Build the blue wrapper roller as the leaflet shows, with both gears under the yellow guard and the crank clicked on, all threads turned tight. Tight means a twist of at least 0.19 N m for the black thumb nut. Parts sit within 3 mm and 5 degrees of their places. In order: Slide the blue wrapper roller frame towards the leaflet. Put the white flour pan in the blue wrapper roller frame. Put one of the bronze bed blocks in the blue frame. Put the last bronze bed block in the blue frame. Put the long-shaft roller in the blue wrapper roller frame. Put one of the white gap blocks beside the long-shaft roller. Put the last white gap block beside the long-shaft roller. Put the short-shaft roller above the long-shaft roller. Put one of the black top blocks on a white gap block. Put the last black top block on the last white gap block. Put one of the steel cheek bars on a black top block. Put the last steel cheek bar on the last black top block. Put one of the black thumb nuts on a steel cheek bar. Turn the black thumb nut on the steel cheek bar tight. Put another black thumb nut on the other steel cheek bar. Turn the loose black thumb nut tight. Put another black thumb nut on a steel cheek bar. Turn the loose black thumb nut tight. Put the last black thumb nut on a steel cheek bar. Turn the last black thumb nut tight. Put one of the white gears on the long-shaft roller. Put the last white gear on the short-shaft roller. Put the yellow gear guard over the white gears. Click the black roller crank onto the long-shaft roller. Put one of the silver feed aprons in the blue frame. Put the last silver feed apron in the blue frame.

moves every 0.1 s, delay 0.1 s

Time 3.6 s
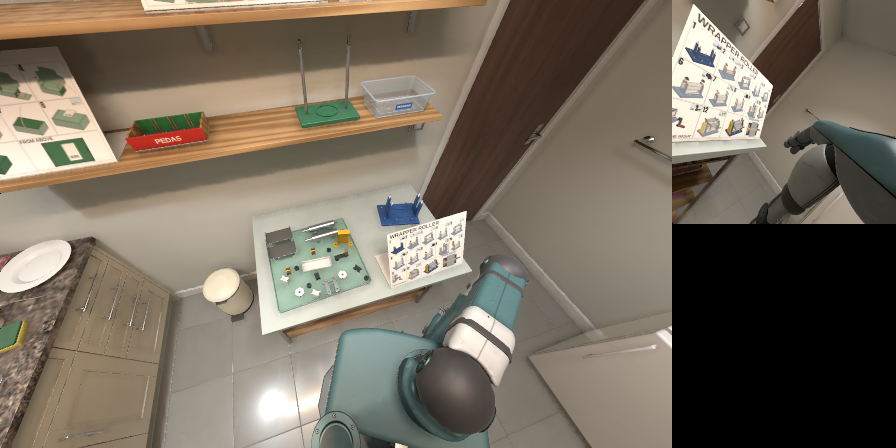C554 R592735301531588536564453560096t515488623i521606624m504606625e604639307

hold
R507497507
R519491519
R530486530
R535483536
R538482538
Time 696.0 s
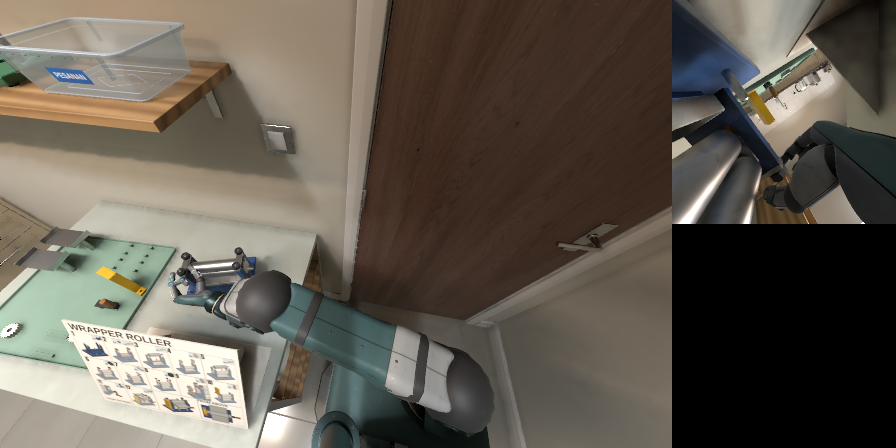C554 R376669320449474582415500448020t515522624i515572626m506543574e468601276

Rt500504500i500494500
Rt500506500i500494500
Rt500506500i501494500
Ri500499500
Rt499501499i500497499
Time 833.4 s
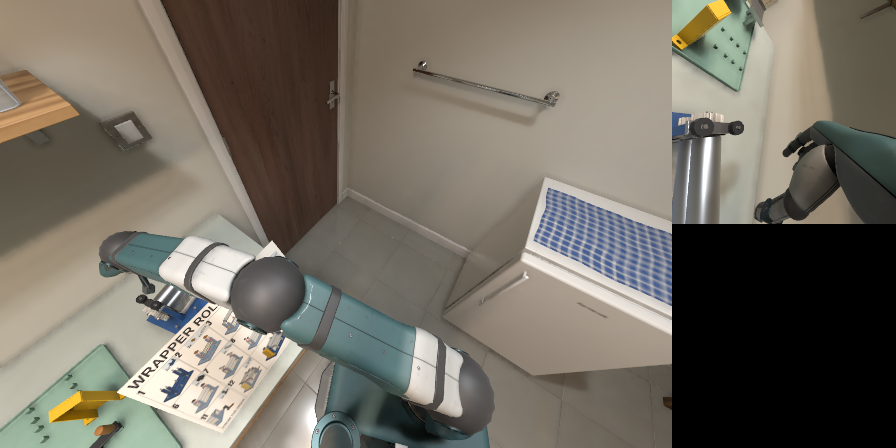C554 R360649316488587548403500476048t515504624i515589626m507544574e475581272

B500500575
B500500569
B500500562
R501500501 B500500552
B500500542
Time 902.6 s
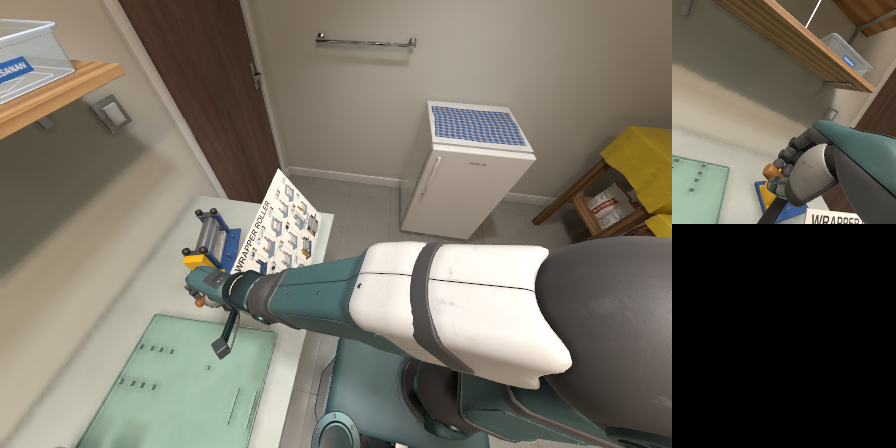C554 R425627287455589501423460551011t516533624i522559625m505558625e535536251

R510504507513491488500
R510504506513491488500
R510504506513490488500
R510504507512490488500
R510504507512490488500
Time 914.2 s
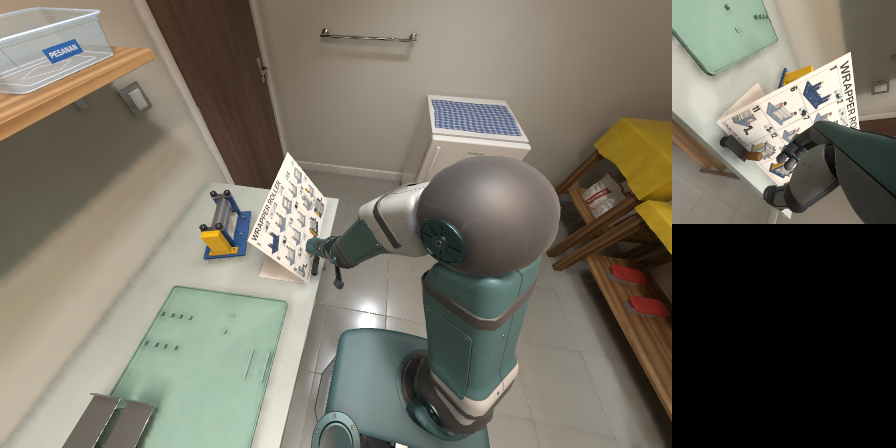C554 R487669341522588542408504539034t515522624i521571626m504572626e527542276

R506503507499515513500
R507504507498515514500
R507504507498515514500
R507504507498515514500
R507504507499514514500
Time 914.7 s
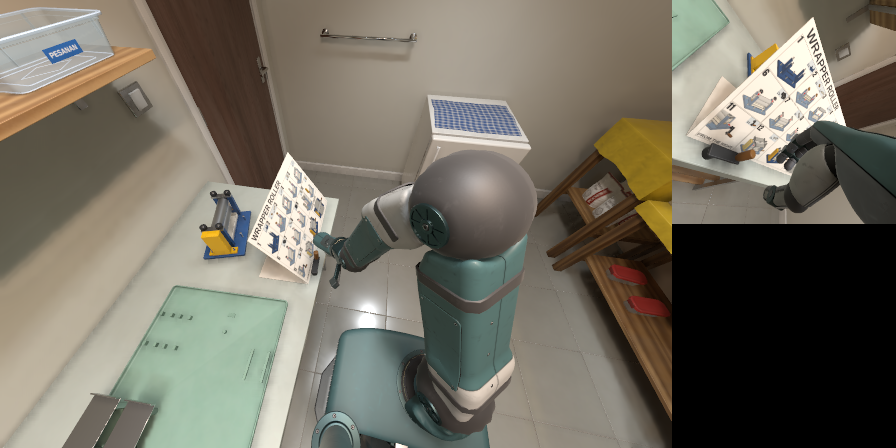C554 R490671344510593534424485563034t515522624i521571626m504572626e527544280

R507504507499514514500
R507504507499514515500
R507504507499514515500
R507504507499513515500
R507504506499513515500
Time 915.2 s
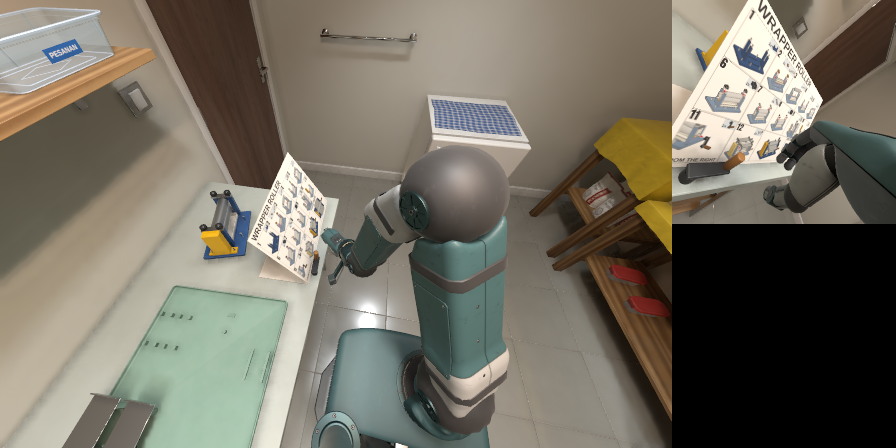C554 R493673348493595531448470580034t515522624i521571626m504572626e526547287

R507505506499513516500
R507505506499513516500
R508505506499512516500
R508505506499512516500
R507505507499511517500
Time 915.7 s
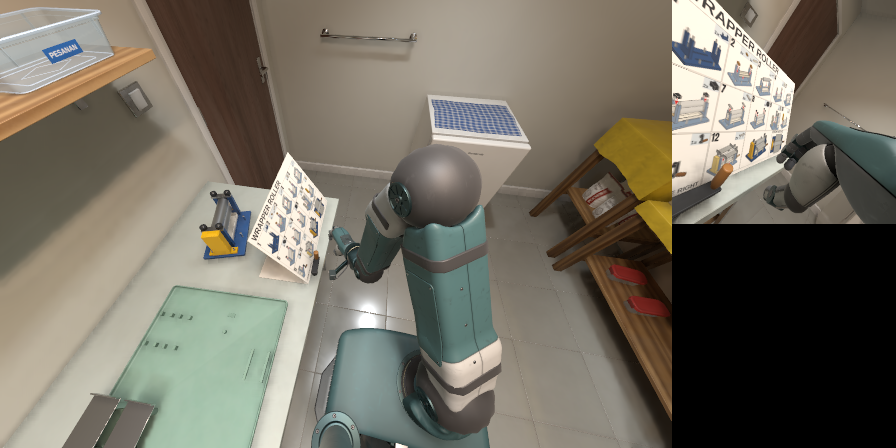C554 R495675351473591533478461590034t515522624i521571626m504572626e525552295

R507506507500511517500
R507506506500511517500
R508506506500510518500
R508505506500510518500
R507506506500510518500
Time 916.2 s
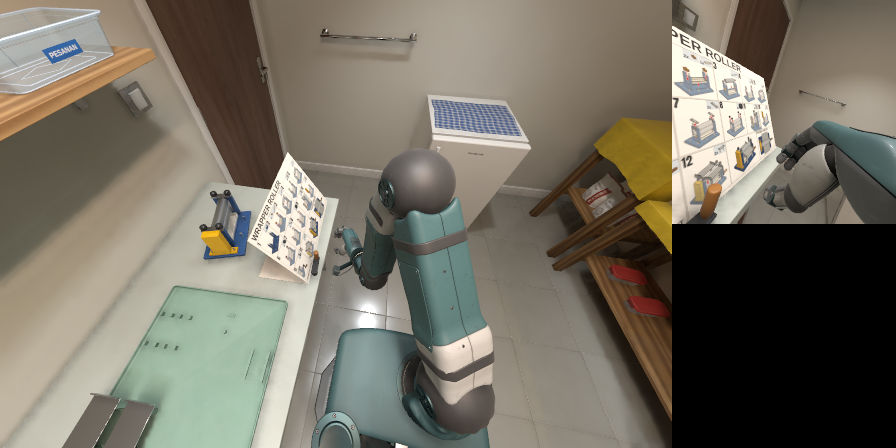C554 R498678354453579539509461591034t515522624i521571626m504572626e525560304

R507506506500509518500
R507506506500509518500
R507506506500508519500
R507507506500508519500
R507507506500507519500
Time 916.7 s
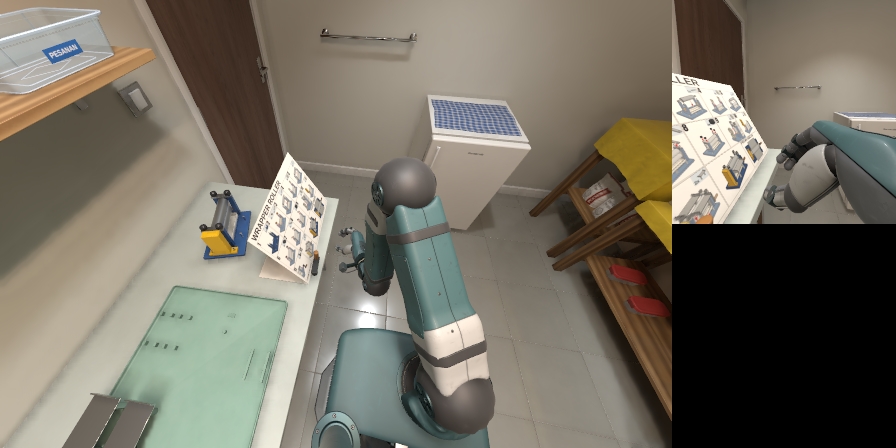C554 R500680358436561547535469588034t515522624i521571626m504572626e524571313

R507507506501507519500
R507507507501506519500
R507507506501506520500
R507507506501505520500
R507507506501505519500
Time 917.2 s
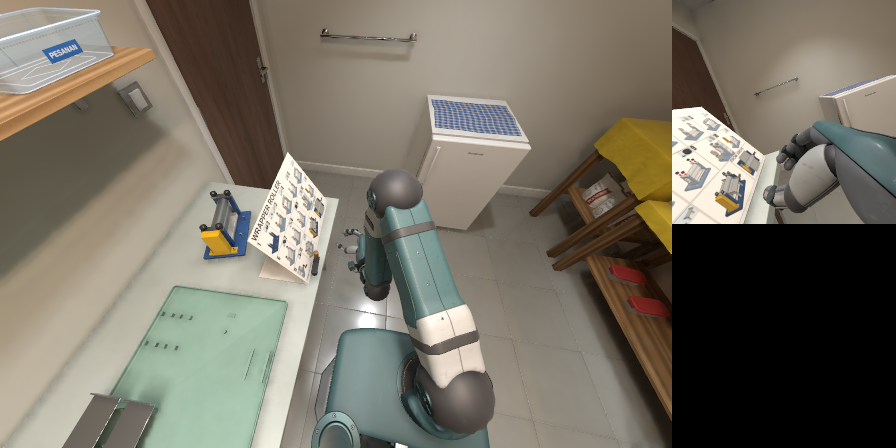C554 R503682361425536556554484583034t515522624i521571626m504572626e524583321

R506506506501504517500
R505505505501503515500
hold
R501501501500501503500
hold
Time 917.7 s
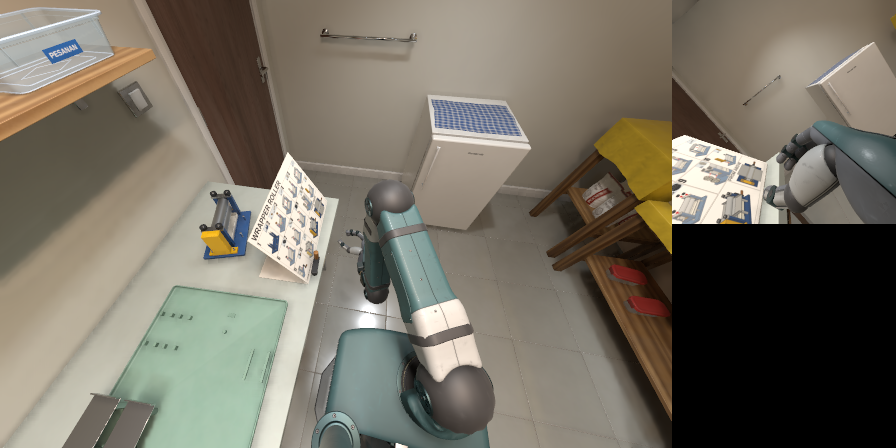C554 R505685364422515561561499579034t515522624i521571626m504572626e525593325

hold
B500500501
B500500510
B500500525
B500500534
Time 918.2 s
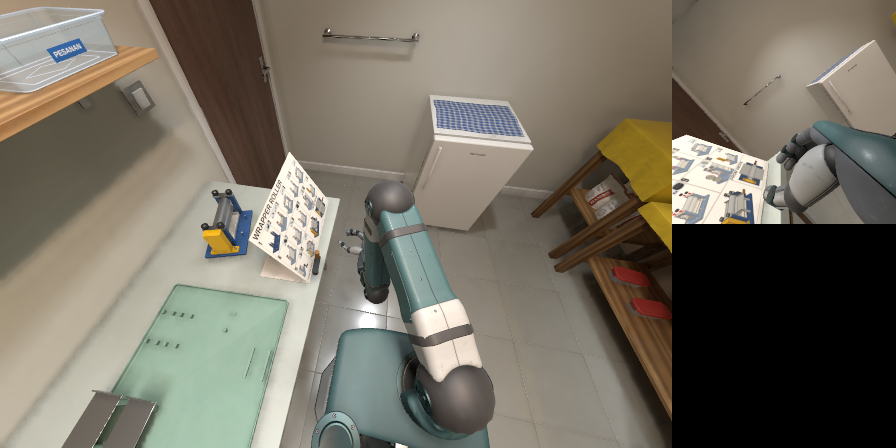C554 R505684364422514561561499579034t515522624i521571626m504572626e526593326

R499500500500500500500 B500500529
R500500500 B498500514
R501500500 B488500503
B472500499
B457500500
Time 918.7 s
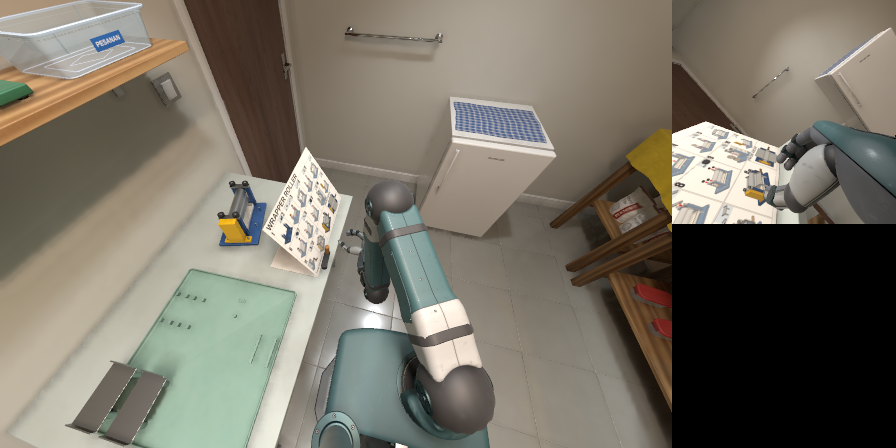C554 R505685363422514561561500579034t515522624i521571626m504572626e525593326

B450500500
B452500500
B462500500
B477500501
hold
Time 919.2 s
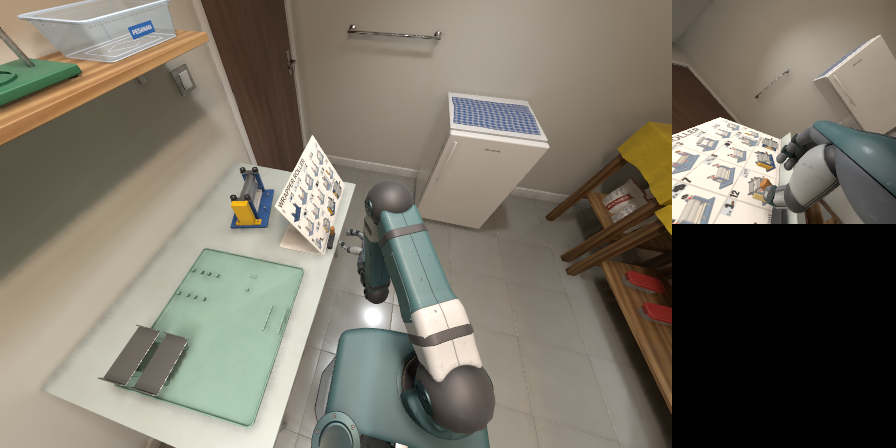C554 R506684364422514561561499579034t515522624i521571626m504572626e525593328

hold
hold
hold
hold
hold
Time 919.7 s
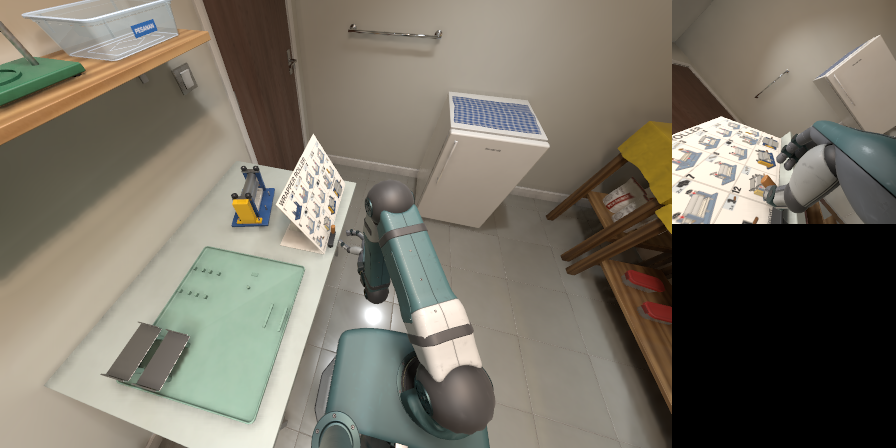C554 R505684364422514561561499579034t515522624i521571626m504572626e525593326

R495502515
R491504529
R491510530
R494515521
R497511511
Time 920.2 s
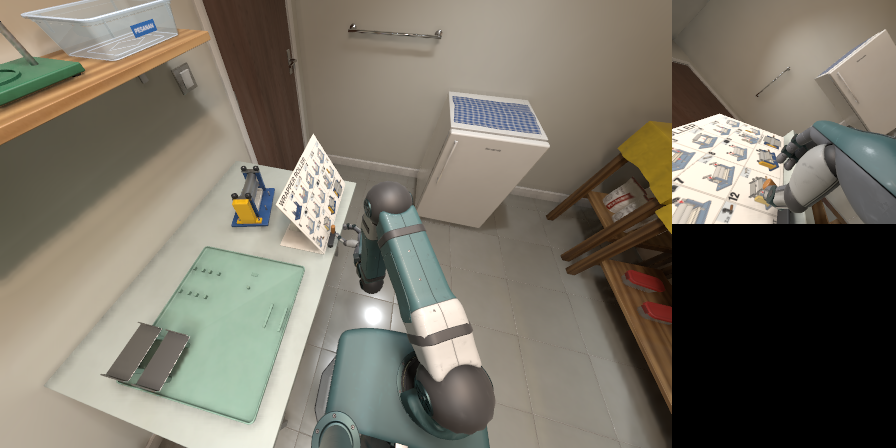C554 R502687374421514560561499579034t515522624i521571626m504572626e524594326

hold
R501500500
hold
hold
R500500500500500500500
hold
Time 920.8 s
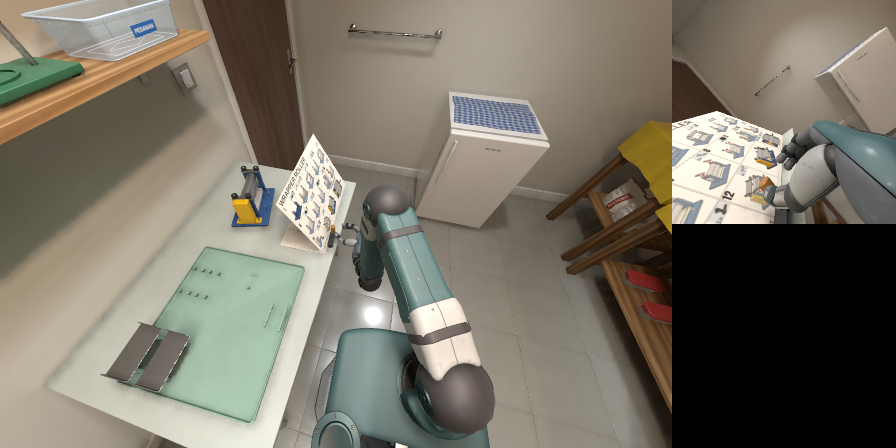C554 R502689376421514560561499579034t515522624i521571626m504572626e524597326

hold
R493507503500499500500
R487513507500498500500
R485512509500497500500
R486507509
hold
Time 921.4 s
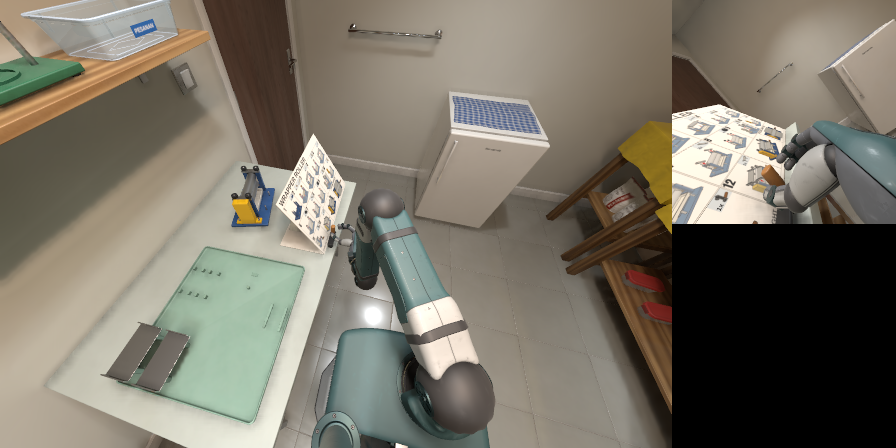C554 R497693378420514558558499581034t515522624i521571626m504572626e522601327

R497500502499500500500
hold
R500500500500500500500
hold
Rt500505500i500494500m500494500
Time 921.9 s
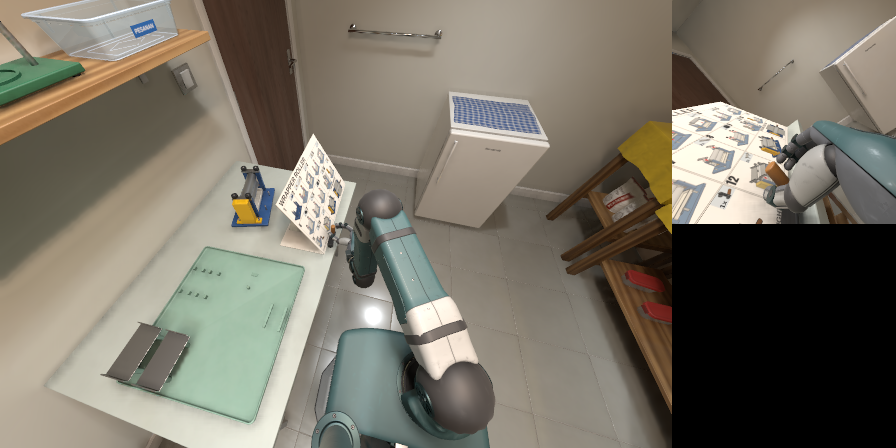C554 R495694379419514557558500582034t515522624i521571626m504572626e521601327

hold
Ri500494500m500494500
Rt500504500i500494500m500494500
Rt500504500i500494500m500494500
Rt500504500i500494500m500494500
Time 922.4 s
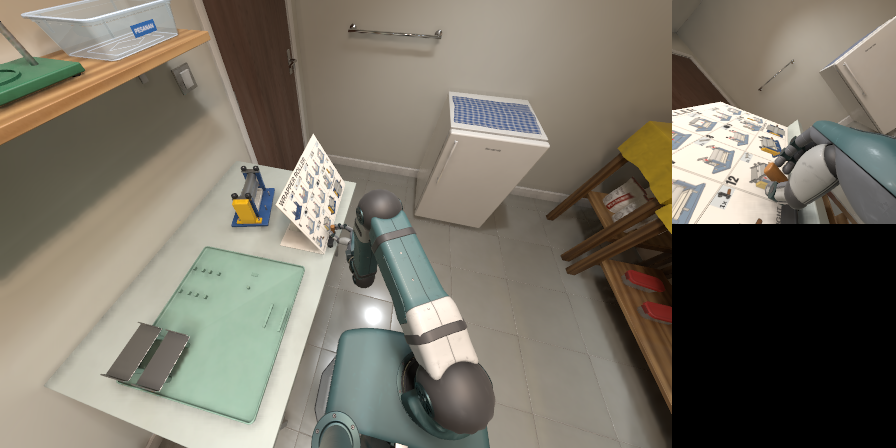C554 R495694379419514557558500582020t515528624i521563626m504564626e521601327

Rt500504500i500493500m500494500
Rt500504500i500493499m500494499
Rt500499500i500499499m500494499
Rt500502499i500496499m500499499
Rt501509497i500494498m501499499
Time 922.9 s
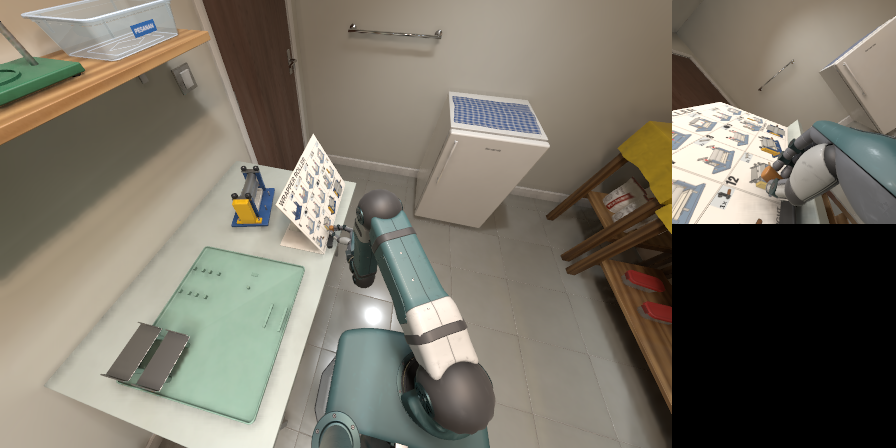C554 R495694379419514557558500582012t515529625i521557626m504556626e521601327

hold
Rt500508498m500498499
Rt500502500
Rt500502500i500498500
Ri500498499m500498499
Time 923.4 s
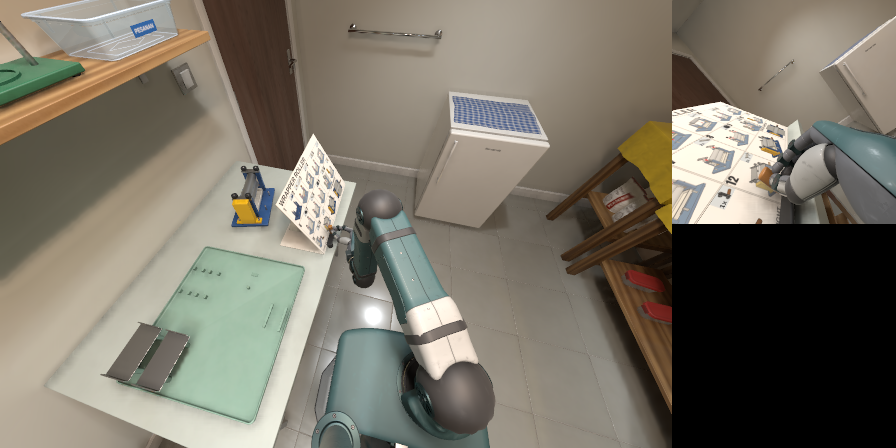C554 R495694379419514557558500582001t516538623i521552624m504555625e521601327

Rt500504499i500497499
hold
Rt500498500i500504501m500503501
Rt500489502i500514502m500512502
Rt499483502i501520502m500517502
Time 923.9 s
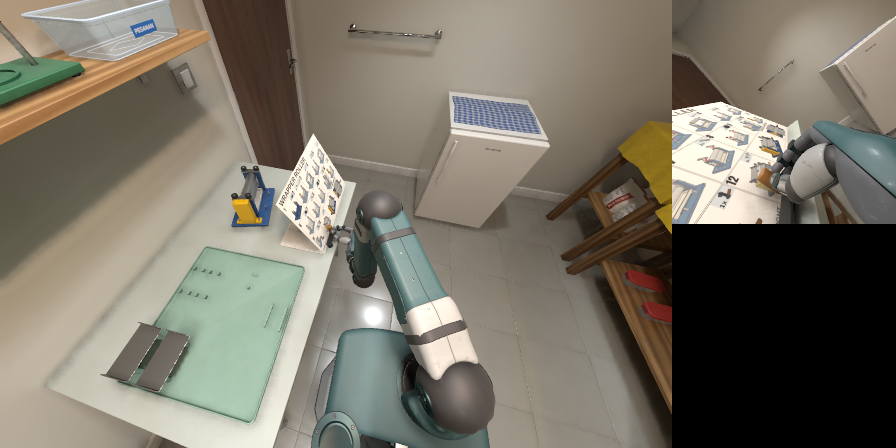C554 R495694379419514557558500582001t516538623i521552624m504556624e521601327

Rt499485502i500517501m500515501
Ri500510500m500508500
Rt500496500
hold
hold
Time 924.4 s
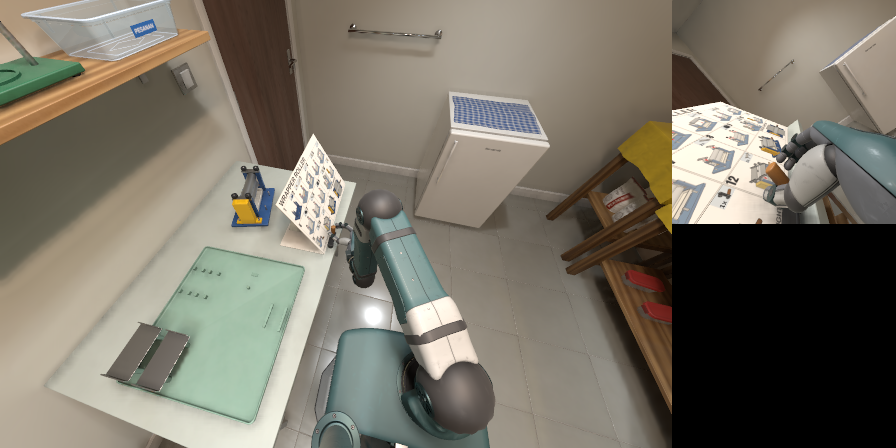C554 R495694379419514557558500582035t515522625i521572626m504572626e521601327

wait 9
R499501501
R498502502
hold
hold
R500500500
hold
Rt500506500i500495500m500494500
hold
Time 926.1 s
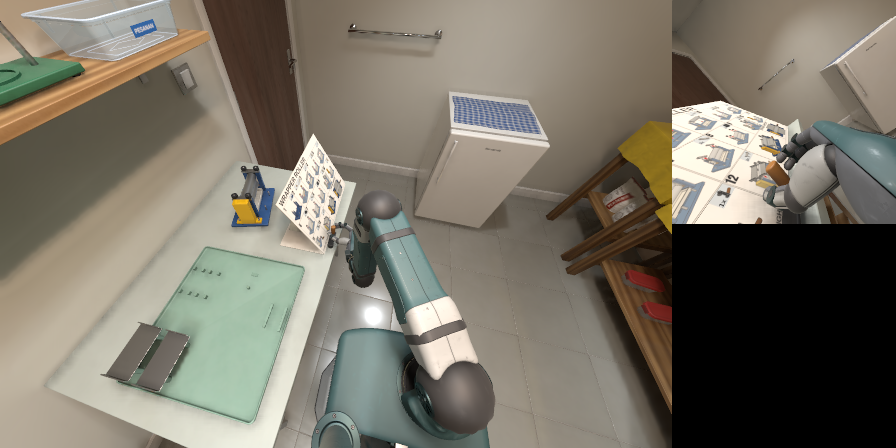C554 R495694380419514557558500582035t515522624i521572626m504572626e521602327

Rt500506500i500494500m500494500
Rt500505500i500494500m500494500
Rt500505500i500494500m500494500
Rt500504500i500494500m500494500
Rt500504500i500494500m500494500
